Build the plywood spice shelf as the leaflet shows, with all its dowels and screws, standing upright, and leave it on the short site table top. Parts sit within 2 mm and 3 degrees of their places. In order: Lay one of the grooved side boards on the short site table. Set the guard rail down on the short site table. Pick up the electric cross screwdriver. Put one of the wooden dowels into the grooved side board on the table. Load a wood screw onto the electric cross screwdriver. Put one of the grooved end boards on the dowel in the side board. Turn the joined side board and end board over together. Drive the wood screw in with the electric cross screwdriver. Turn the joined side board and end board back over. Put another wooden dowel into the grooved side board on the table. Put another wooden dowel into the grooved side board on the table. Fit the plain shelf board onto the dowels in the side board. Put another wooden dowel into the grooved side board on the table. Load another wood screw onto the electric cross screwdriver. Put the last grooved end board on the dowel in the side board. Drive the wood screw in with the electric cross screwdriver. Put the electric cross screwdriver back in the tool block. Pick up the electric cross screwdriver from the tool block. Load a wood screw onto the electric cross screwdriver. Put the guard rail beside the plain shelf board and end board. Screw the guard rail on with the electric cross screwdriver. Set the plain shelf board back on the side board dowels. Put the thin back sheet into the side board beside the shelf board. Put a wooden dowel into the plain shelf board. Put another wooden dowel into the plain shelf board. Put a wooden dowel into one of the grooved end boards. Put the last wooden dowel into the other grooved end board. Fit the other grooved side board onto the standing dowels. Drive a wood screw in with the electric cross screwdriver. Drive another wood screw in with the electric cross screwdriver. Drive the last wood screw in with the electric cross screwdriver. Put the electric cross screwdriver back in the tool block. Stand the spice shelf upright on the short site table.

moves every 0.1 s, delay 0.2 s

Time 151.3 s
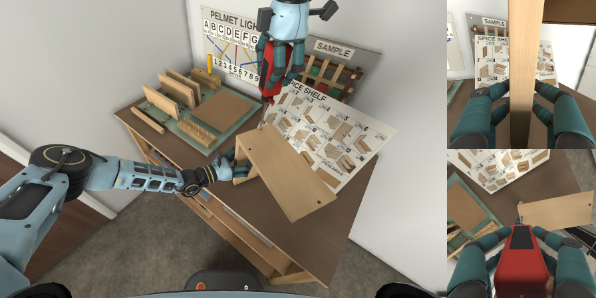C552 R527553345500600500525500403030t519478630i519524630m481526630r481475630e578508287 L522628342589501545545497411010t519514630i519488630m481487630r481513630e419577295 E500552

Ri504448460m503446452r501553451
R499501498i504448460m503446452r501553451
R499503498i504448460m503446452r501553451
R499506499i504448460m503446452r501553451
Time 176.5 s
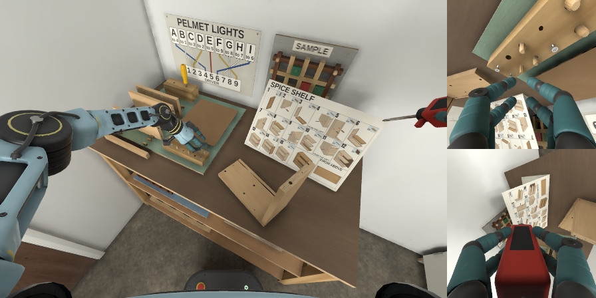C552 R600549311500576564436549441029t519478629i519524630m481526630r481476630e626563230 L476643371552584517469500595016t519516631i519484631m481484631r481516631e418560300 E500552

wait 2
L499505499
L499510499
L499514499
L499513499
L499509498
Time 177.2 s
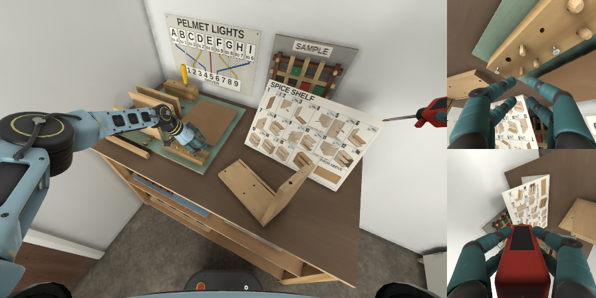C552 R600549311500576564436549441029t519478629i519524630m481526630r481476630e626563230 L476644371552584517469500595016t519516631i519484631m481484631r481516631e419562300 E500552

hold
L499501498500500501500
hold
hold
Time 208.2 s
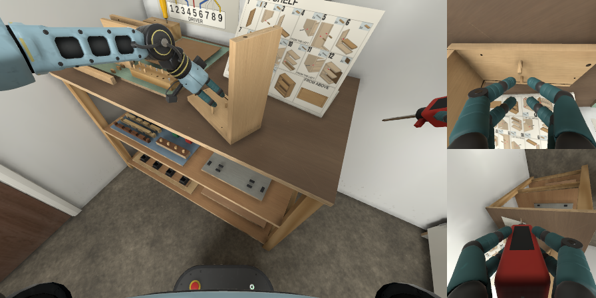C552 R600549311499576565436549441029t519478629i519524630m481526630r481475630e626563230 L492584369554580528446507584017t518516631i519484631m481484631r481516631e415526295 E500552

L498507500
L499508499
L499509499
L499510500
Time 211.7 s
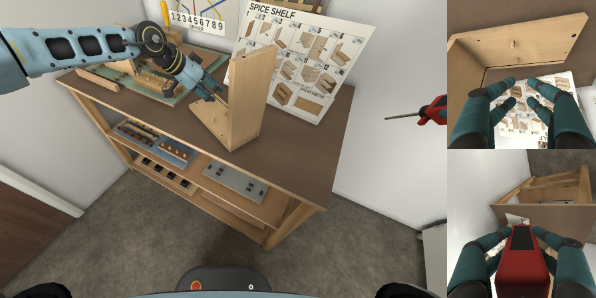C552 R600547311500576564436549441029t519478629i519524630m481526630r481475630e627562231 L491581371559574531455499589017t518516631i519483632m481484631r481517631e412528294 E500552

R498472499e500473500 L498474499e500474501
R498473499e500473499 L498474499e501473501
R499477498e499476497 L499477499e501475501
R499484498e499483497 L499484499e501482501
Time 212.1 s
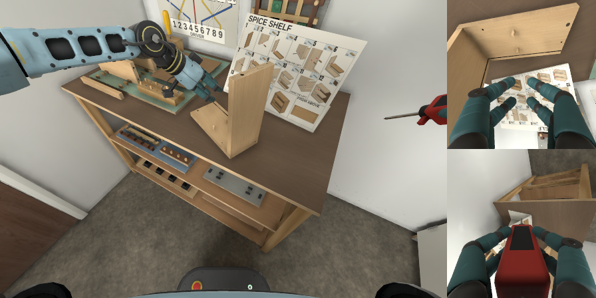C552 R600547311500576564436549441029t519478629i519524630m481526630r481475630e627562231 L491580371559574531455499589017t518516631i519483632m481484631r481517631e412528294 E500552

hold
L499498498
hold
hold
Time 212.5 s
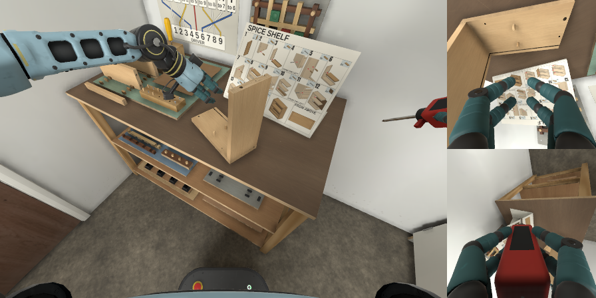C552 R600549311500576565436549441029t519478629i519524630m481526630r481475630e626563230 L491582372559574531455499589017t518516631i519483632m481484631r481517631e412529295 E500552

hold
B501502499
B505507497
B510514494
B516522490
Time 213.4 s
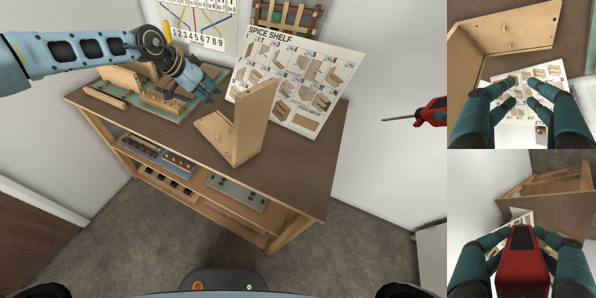C552 R600549311499576565436549441029t519478629i519524630m481526630r481475630e626562231 L491582372559574531454499589017t518516631i519483632m481484631r481517631e411529295 E500552

B538551477
B540554476
B541556476
B542557475
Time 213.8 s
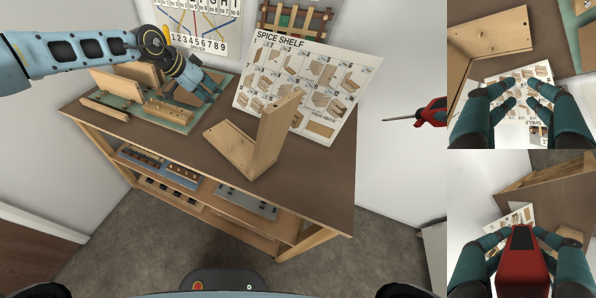C552 R600549311499576565436549441029t519478629i519524630m481526630r481475630e623563231 L491582372559574531455499589017t518516631i519483632m481484631r481517631e409529298 E500552

B543557474
B542556475
B540553477
B537550478
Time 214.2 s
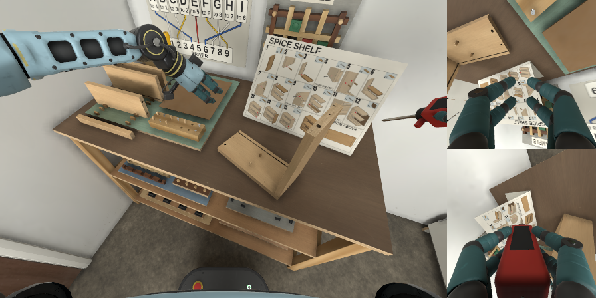C552 R600549311500576564436549441029t519478629i519524630m481526630r481475630e624563231 L491582371559574531455499589017t518516631i519483632m481484631r481517631e410528298 E500552

B534546479
B530541482
B525534485
B520528488
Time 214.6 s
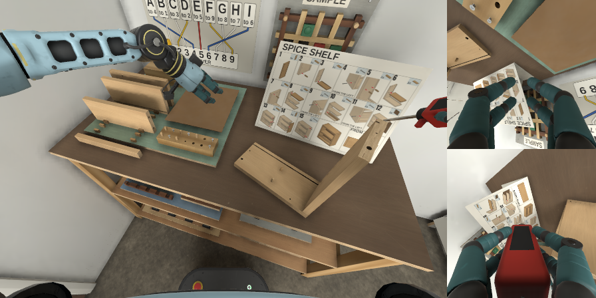C552 R600549311500576564436549441029t519478629i519524630m481526630r481475630e627563230 L492582371560574531455500589017t518516631i519483632m481484631r481517631e412528294 E500552

B515521491
B510513494
hold
R502499498
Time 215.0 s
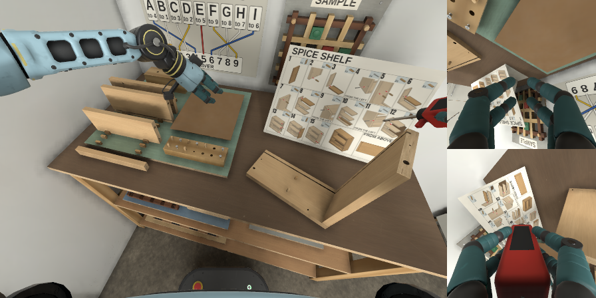C552 R600549310500576564436549441029t519478629i519524630m481526630r481475630e626563230 L492582371560574531455500589017t518516631i519483632m481484631r481517631e412528295 E500552

hold
hold
hold
hold
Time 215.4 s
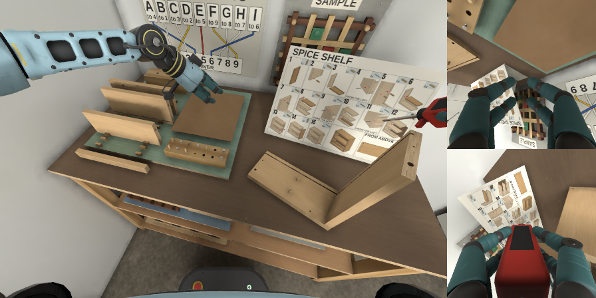C552 R600549310500576565436549441029t519478629i519524630m481526630r481475630e626563230 L491582371559574531455499589017t518516631i519483632m481484631r481517631e412528294 E500552

hold
hold
hold
hold
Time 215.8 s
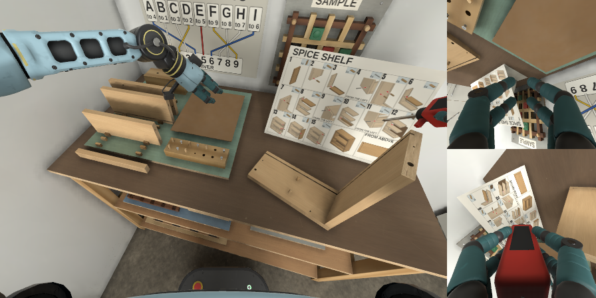C552 R600549311500577564436549441029t519478629i519524630m481526630r481475630e627563230 L491582371559574531455500589017t518516631i519483632m481484631r481517631e412528294 E500552

hold
L488500498500503503500t500506500i500495500m500494501r500506500
L476501497499506506500t500509500i500492500m500491501r500509500
L460502496499510510500
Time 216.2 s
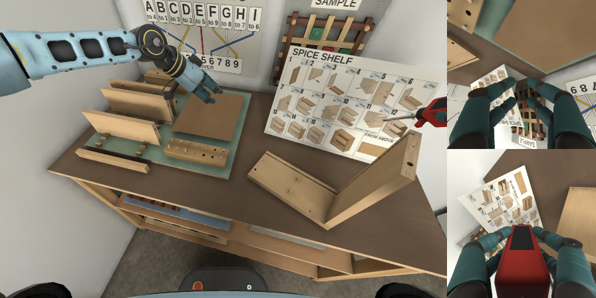C552 R600549311500576564436549441029t519478629i519524630m481526630r481475630e626563230 L491582371559574531455499589017t518516631i519483632m481484631r481517631e412528295 E500552

L448503495499513514500t500504500m500495500
L440504494498514516500
L437504494498515517500
L437504494498516517500
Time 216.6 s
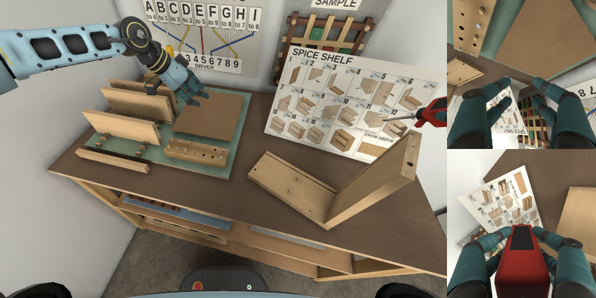C552 R600549311499576564436549441029t519478629i519524630m481526630r481475630e626563230 L478583370553582523466495594033t518525631i519475632m481476631r481525631e408529293 E500552

L436504494498516518500
L437504494498516518500
L436504494498515518500e497497497
Rt499535481i501448457m501446456r501553457 L437504494498516518500e499497498
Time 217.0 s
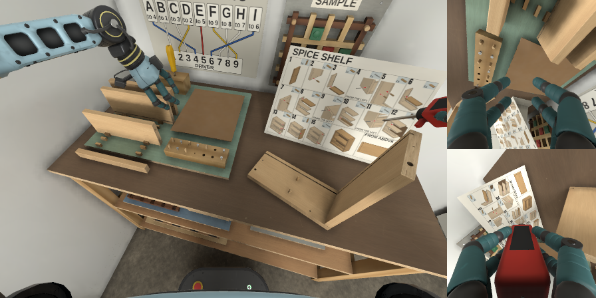C552 R600549311500576564436549441029t519478629i519524630m481526630r481475630e627563230 L456585368539591513485492599034t518525631i519475632m481475631r481525631e404530291 E500552

Ri501448457m501446456r501553457 L437504493498516518500e499496498
L437504493497516518500
L438505493498515518500
L441507494498514517500e494508499
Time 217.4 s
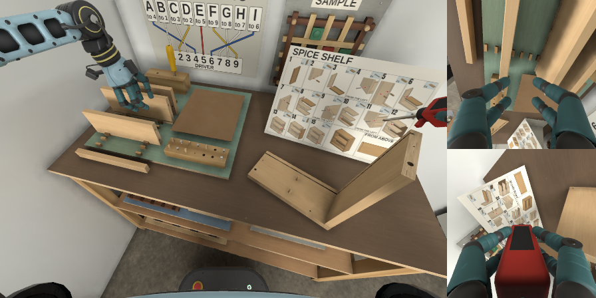C552 R600549311500576564436549441029t519478629i519524630m481526630r481475630e627563230 L434587366521598505505494600034t518525631i519475632m481475631r481525631e403529289 E500552

L447511494498513515500
L464514496499509510500
Ri501448457m501446456r501554457 L481516498
Ri501448457m501446456r501554457 L494512499
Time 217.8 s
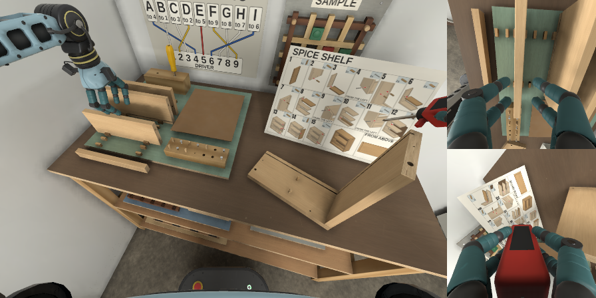C552 R600549311500576564436549441029t519478629i519524630m481526630r481475630e627563230 L414590364504600500522499598034t518525631i519475632m481475631r481525631e400530288 E500552

Ri501448457m501446456r501554457
Ri501448457m501446456r501553457
Ri501448457m501446456r501553457
Ri501448457m501446456r501554457
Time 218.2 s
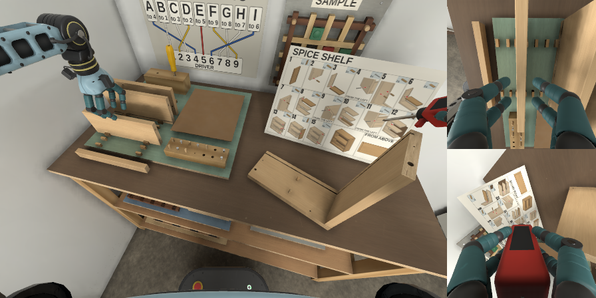C552 R600549311500576564436549441029t519478629i519524630m481526630r481475630e627563230 L412594364500600500525499597034t518525631i519475632m481475631r481525631e399532288 E500552

Ri501448457m501446456r501554457 L500501498
Ri501448457m501446456r501554457 L500510498500500501500
Ri501448457m501446456r501553457 L500520498
Ri501448457m501446456r501553457 L500527498
Ri501448457m501446456r501553457 L499526498
Ri501448457m501446456r501554457 L499518498
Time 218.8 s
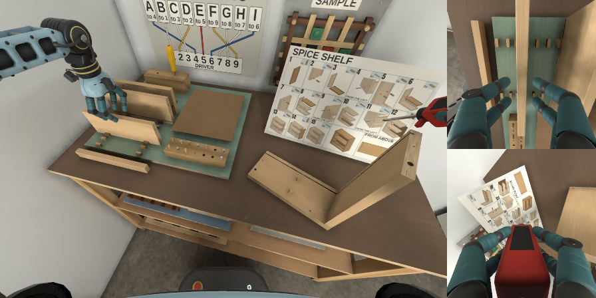C552 R600549311500576564436549441029t519478629i519524630m481526630r481475630e627563230 L412597364500600500525500597034t518525631i519475632m481475631r481525631e399533288 E500552

Ri501448457m501446456r501554457 L499509499
Ri501448457m501446456r501554457
Ri501448457m501446456r501553457 L500500499t500495500i500506500m500505500r500494500
Ri501448457m501446456r501553457
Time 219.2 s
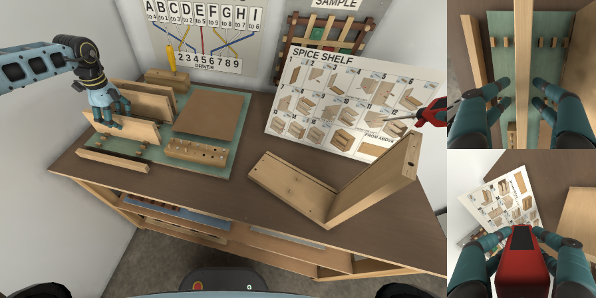C552 R600549311500576564436549441029t519478629i519524630m481526630r481475630e627563230 L412604363499600500525500597034t518525631i519475632m481475631r481525631e399536288 E500552

Ri501448457m501446456r501553457 Lt500495500i500506500m500505500r500494500
Ri501448457m501446456r501554457 Lt500495500i500506500m500505500r500494500
Ri501448457m501446456r501554457 Lt500495500i500506500m500505500r500494500
Ri501448457m501446456r501554457 Lt500495500i500506500m500505500r500494500
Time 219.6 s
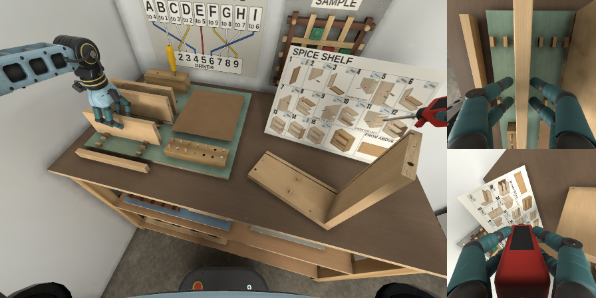C552 R600549311500576564436549441029t519478629i519524630m481526630r481475630e627563230 L412604363499600500525500597024t518520631i519480632m481479631r481520631e399536289 E500552

Ri501448457m501446456r501553457 Lt500495500i500506500m500505500r500494500
Ri501448457m501446456r501553457 Lt501500500i500501499m500505500r500499499
Ri501448457m501446456r501554457 Lt500492497i500514494m500512495r500487495
Ri501448457m501446456r501554457 Lt500476487i500537477m500534479r500464478
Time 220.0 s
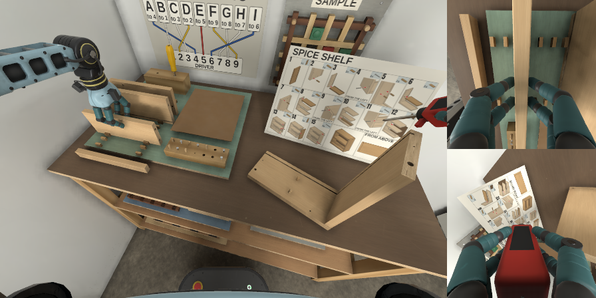C552 R600549311500576564436549441029t519478629i519524630m481526630r481475630e627563230 L412604363499600500525500597015t519516632i519484632m481484632r481516632e399536289 E500552

Ri501448457m501446456r501554457 Lt500464475i500549456m500547458r500451456
Ri501448457m501446456r501553457 Lt500462471i500551448m500549450r500449448
Ri501448457m501446456r501553457 Lt500463472m500549451r500450449
Ri501448457m501446456r501553457 Lt500464473
Ri501448457m501446456r501554457
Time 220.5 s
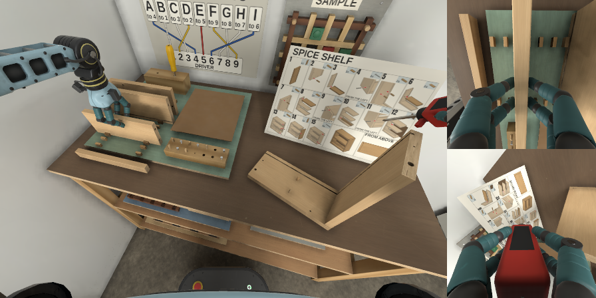C552 R600549311500576564436549441029t519478629i519524630m481526630r481475630e627563230 L412604363500600500525500597011t519513630i519487631m481487631r481514631e399536288 E500552

Ri501448457m501446456r501554457
Ri501448457m501446456r501554457
Ri501448457m501446456r501553457
Ri501448457m501446456r501553457
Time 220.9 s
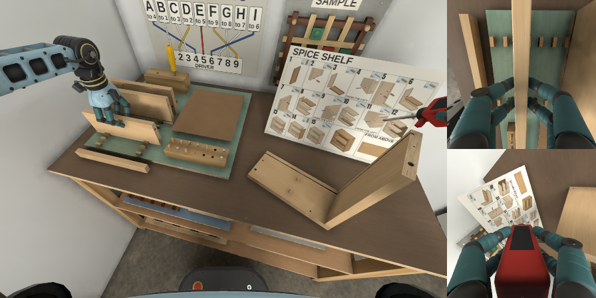C552 R600549311500576564436549441029t519478629i519524630m481526630r481475630e627563230 L412604363500600500525500597010t519513630i519487631m481487631r481513631e399536288 E500552

Ri501448457m501446456r501553457
Ri501448457m501446456r501554457
Ri501448456m501446455r501554457
Ri501448456m501446455r501554457
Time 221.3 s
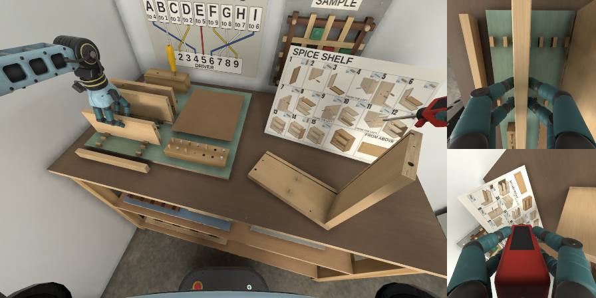C552 R600549311500576564436549441029t519478629i519524630m481526630r481475630e627563230 L412604363500600500525500597010t519513630i519487631m481487631r481513631e399536289 E500552

Ri501448457m501446456r501554457
Ri501448457m501446456r501554457
Ri501448457m501446456r501554457 L500498499
Ri501448456m501446455r501553457
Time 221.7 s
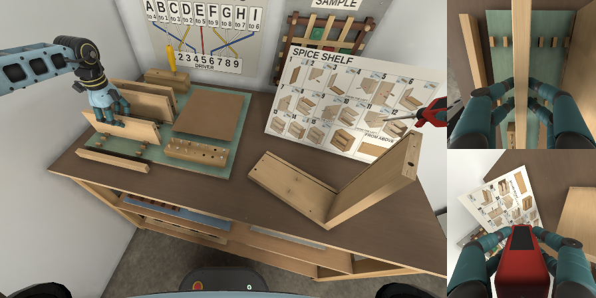C552 R600549311500576564436549441029t519478629i519524630m481526630r481475630e627563230 L412604363500600500525500597010t519513630i519487631m481487631r481513631e399536288 E500552

Ri501448456m501446455r501553457
Ri501448457m501446456r501554457
Ri501448457m501446456r501554457
Ri501448457m501446456r501554457
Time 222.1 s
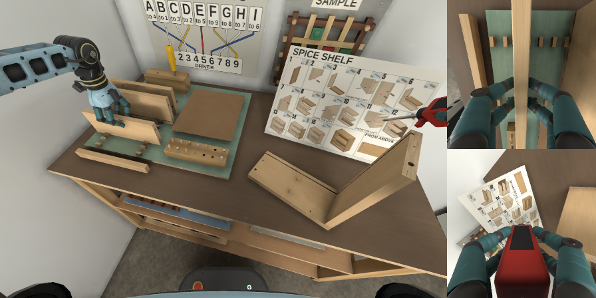C552 R600549311500576564436549441029t519478629i519524630m481526630r481475630e627563230 L412604363500600500525500597010t519513630i519487631m481487631r481513631e399536288 E500552

Ri501448456m501446455r501553457
Ri501448456m501446455r501553457 L500496498
Ri501448456m501446455r501554457 L500492498
Ri501448457m501446456r501554457 L499483498
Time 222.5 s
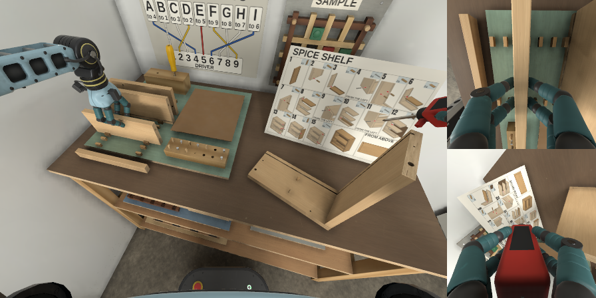C552 R600549311500576564436549441029t519478629i519524630m481526630r481475630e627563230 L412604363500600500525500597010t519513630i519487631m481487631r481513631e399536289 E500552

Ri501448457m501446456r501554457 L499472499
Ri501448456m501446455r501554457 L500460499
Ri501448456m501446455r501553457 L500451499t499464474m500549450
Ri501448456m501446455r501554457 L500445499
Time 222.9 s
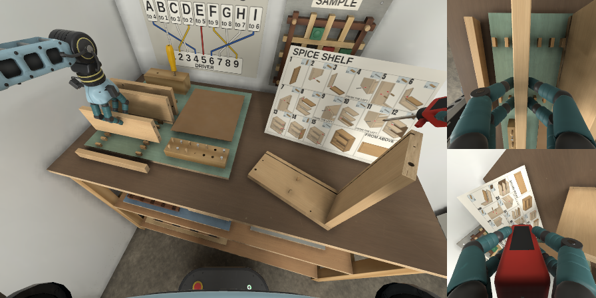C552 R600549311500576564436549441029t519478629i519524630m481526630r481475630e627563230 L412600363500600500525500597010t519513630i519487631m481487631r481513631e399534288 E500552

Ri501448457m501446456r501554457 L500443499
Ri501448457m501446456r501554457 L500447498e512481501
Ri501448456m501446455r501554457 L500456498e512484502
Ri501448456m501446455r501553457 L500469498e510489503
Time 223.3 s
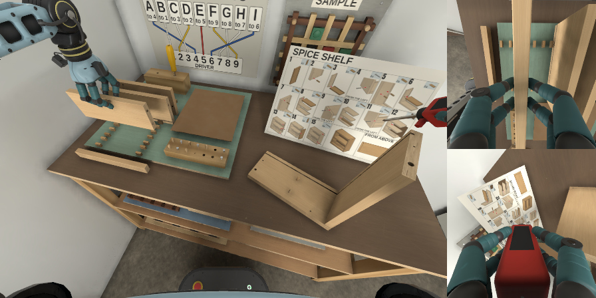C552 R600549311500576564436549441029t519478629i519524630m481526630r481475630e627563230 L412585363500600501525500597010t518513630i519487631m481487631r481513631e400529287 E500552

Ri501448456m501446455r501554457 L500483499e507495503
Ri501448457m501446456r501554457 Le505498502
Ri501448457m501446456r501554457
Ri501448456m501446455r501554457
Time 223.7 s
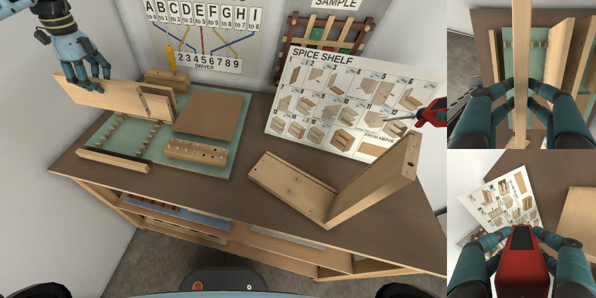C552 R600549311500576564436549441029t519478629i519524630m481526630r481475630e627563230 L412570363500600500525500597010t518513630i519487631m481487631r481513631e403524287 E500552

Ri501448456m501446455r501553457
Ri501448456m501446455r501554457 B499498501
Ri501448456m501446455r501554457 B496492504
Ri501448456m501446455r501554457 B492483509
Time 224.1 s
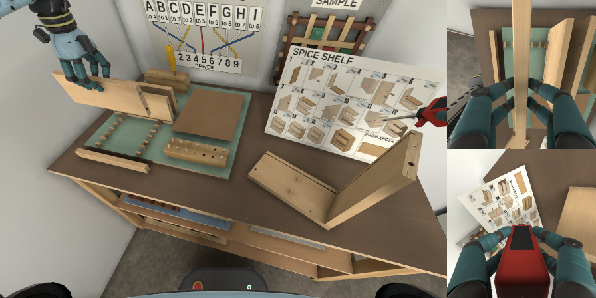C552 R600549311500576564436549441029t519478629i519524630m481526630r481475630e627563230 L412570363500600500525500597010t518513630i519487631m481487631r481513631e404524287 E500552

Ri501448456m501446455r501554457 B487473514
Ri501448456m501446455r501554457 B482464519
Ri501448456m501446455r501554457 B478456523
Ri501448456m501446455r501554457 B475450526
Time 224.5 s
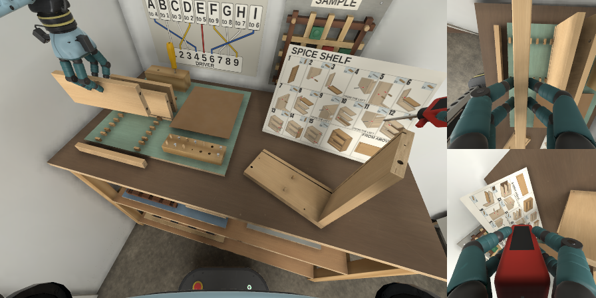C552 R601548310500577564436549441029t519478629i519524630m481526630r481475630e626563229 L412571363500600500525500597010t518513630i519487631m481487631r481513631e403524288 E500552

Ri501448456m501446455r501554457 L501498498 B473444529
Ri501448456m501446455r501554457 B472440531
Ri501448456m501446455r501554457 B471438532
Ri501448456m501446455r501554457 Lt501464475m500549449 B471438532
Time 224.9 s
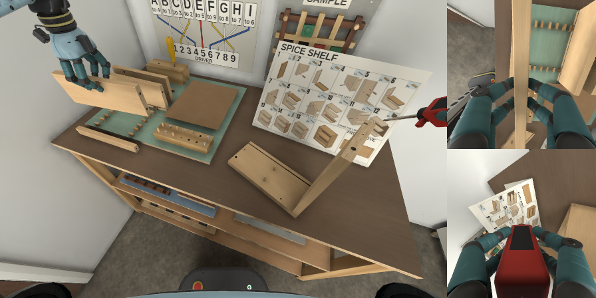C552 R600549311500576564436549441029t519478629i519524630m481526630r481475630e627563230 L412570363500600500525500597010t518513630i519487631m481487631r481513631e404524287 E500552

Ri501448456m501446455r501554457 B471439532
Ri501448456m501446455r501554457 B472441531
Ri501448456m501446455r501554457 B474445529
Ri501448456m501446455r501554457 B477451525
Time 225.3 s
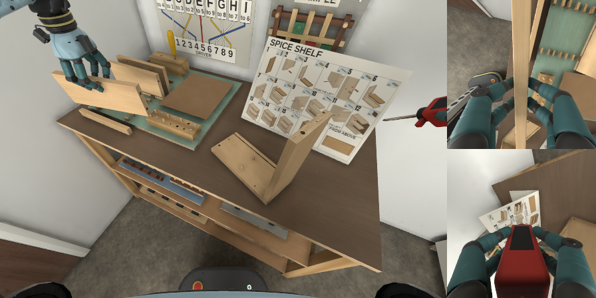C552 R600549311500576564436549441029t519478629i519524630m481526630r481475630e627563230 L412570363500600500525500597010t519513630i519487631m481487631r481513631e403524287 E500552

Ri501448456m501446455r501554457 B480459521
Ri501448456m501446455r501554457 B483467517
Ri501448456m501446455r501554457 B488476513
Ri501448456m501446455r501554457 B493486508
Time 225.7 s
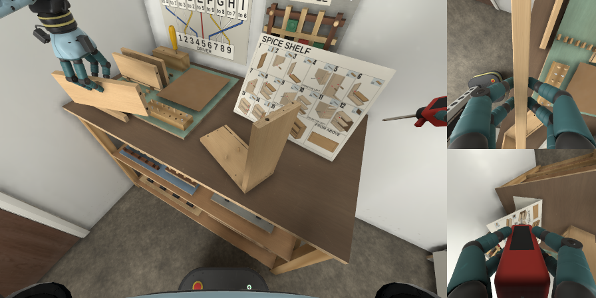C552 R600549311499576564436549441029t519478629i519524630m481526630r481475630e626562231 L412570364499600500525500597010t519513630i519487631m481487631r481513631e403524288 E500552

Ri501448456m501446455r501554457
Ri501448456m501446455r501554457
Ri501448456m501446455r501554457
Ri501448456m501446455r501554457
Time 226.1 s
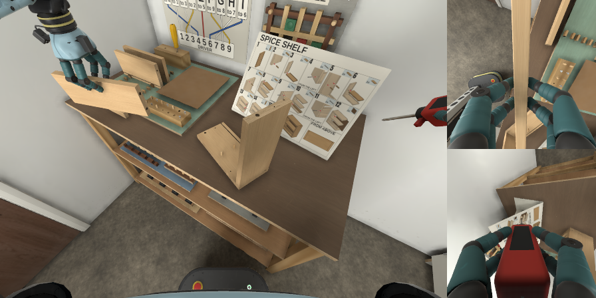C552 R600549311499576564436549441029t519478629i519524630m481526630r481475630e626562231 L411570364499600500525500597010t519513630i519487631m481487631r481513631e403524288 E500552

Ri501448456m501446455r501554457
Ri501448456m501446455r501554457
Ri501448456m501446455r501554457
Ri501448456m501446455r501554457
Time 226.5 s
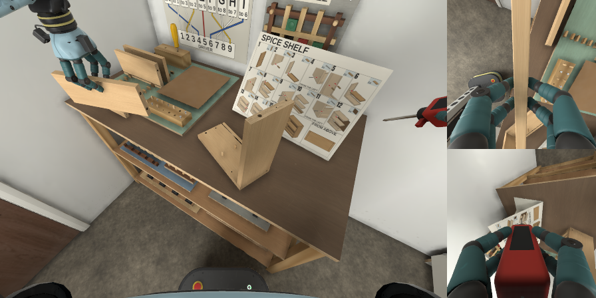C552 R600549311500576564436549441029t519478629i519524630m481526630r481475630e627563230 L412570363500600500525500597010t519513630i519487631m481487631r481513631e404524287 E500552

Ri501448456m501446455r501554457
Ri501448456m501446455r501554457
Ri501448456m501446455r501554457
Ri501448456m501446455r501554457
Ri501448456m501446455r501554457 Lt499465476m500549448
Ri501448456m501446455r501554457 L506499497501499496500
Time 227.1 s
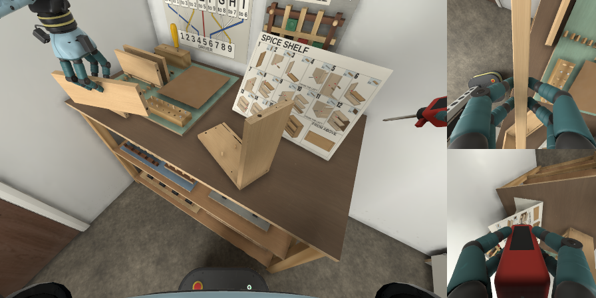C552 R600549311500576564436549441029t519478629i519524630m481526630r481475630e627563230 L412570363500600500525500597010t519513630i519487631m481487631r481513631e404524287 E500552

Ri501448456m501446455r501554457 L515499494501497491500
Ri501448456m501446455r501554457 L528500490503493484500
Ri501448456m501446455r501554457 L539501486504490477500
Ri501448456m501446455r501554457 L548502483505489472500
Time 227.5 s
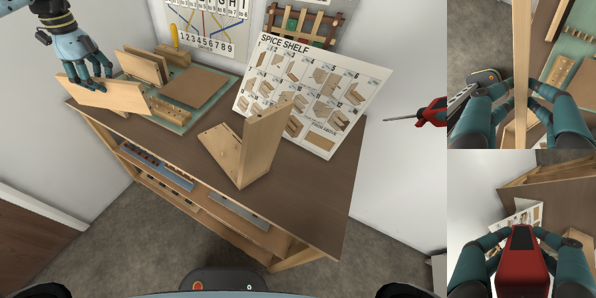C552 R600549311500576564436549441029t519478629i519524630m481526630r481475630e627563230 L414570363503600501523498597010t518513630i519487631m481487631r481513631e403524286 E500552

Ri501448456m501446455r501554457 L551502482504488470500
Ri501448456m501446455r501554457 L552503482504488469500
Ri501448456m501446455r501554457 L553503482504488469500
Ri501448456m501446455r501554457 L553503482505488469500e476519477
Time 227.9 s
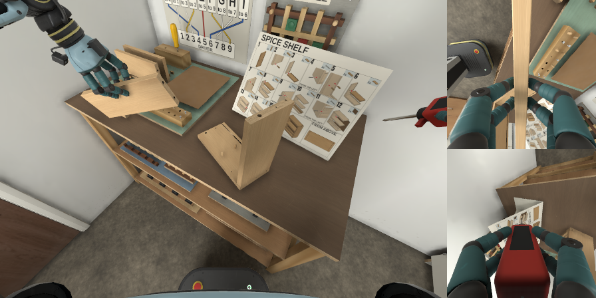C552 R600549311500576564436549441029t519478629i519524630m481526630r481475630e627563230 L432572358535593510507487599010t518513630i519487631m481487631r481513631e394527280 E500552

Ri501448456m501446455r501554457 L553503481505488468500e478519477
Ri501448456m501446455r501554457 L553503481505488468500
Ri501448456m501446455r501554457 L553504481504488468500
Ri501448456m501446455r501554457 L553504482504488469500
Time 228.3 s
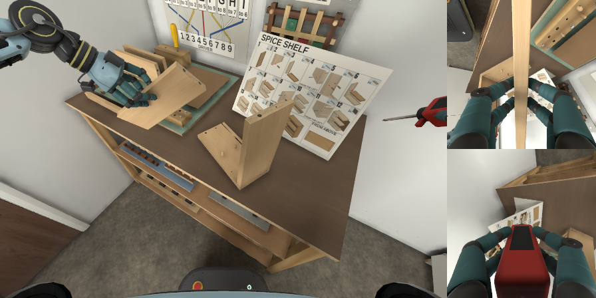C552 R600549311500577564436549441029t519478629i519524630m481526630r481475630e627562230 L449573354560578520490482598010t518513630i519487631m481487631r481513631e385534272 E500552

Ri501448456m501446455r501554457 L553505482504488469500
Ri501448456m501446455r501554457 L554504482505488469500
Ri501448456m501446455r501554457 L554504481505488468500
Ri501448456m501446455r501554457 L551504481505488470500
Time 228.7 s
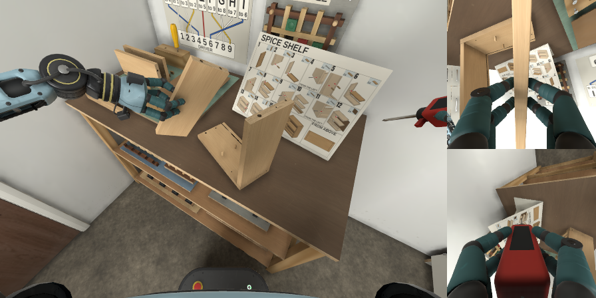C552 R600549311500577564436549441029t519478629i519524630m481526630r481475630e627563230 L471575348581547535468485593010t518513630i519487631m481487631r481513631e381541268 E500552

Ri501448456m501446455r501554457 L548505482504489472500
Ri501448456m501446455r501554457 L542508485504490475500
Ri501448456m501446455r501554457 L534515488503492479500
Ri501448456m501446455r501554457 L522520492502493485500
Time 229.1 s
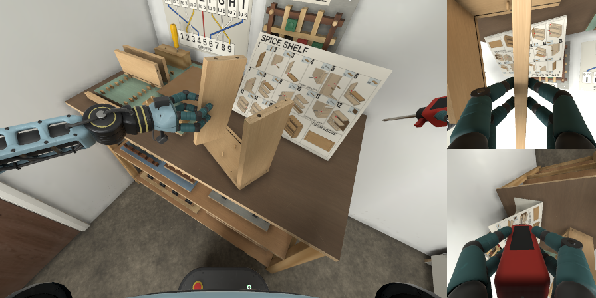C552 R600549311500577564436549441029t519478629i519524630m481526630r481475630e627563230 L489576343586516548452494588010t518513630i519487631m481487631r481513631e381553270 E500552

Ri501448456m501446455r501554457 L511520495502495491500
Ri501448456m501446455r501554457 L503516497
Ri501448456m501446455r501554457
Ri501448456m501446455r501554457 L499503498500500499500
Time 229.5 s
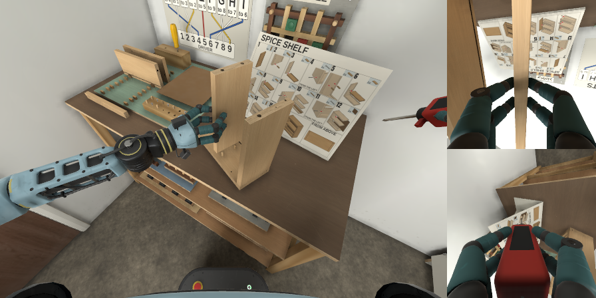C552 R600549311499577564436549441029t519478629i519524630m481526630r481475630e627563230 L497582341584501555445500584010t518513630i519487631m481487631r481513631e386576270 E500552

Ri501448456m501446455r501554457
Ri501448456m501446455r501554457
Ri501448456m501446455r501554457
Ri501448456m501446455r501554457 L500500499
Ri501448456m501446455r501554457 L500505499
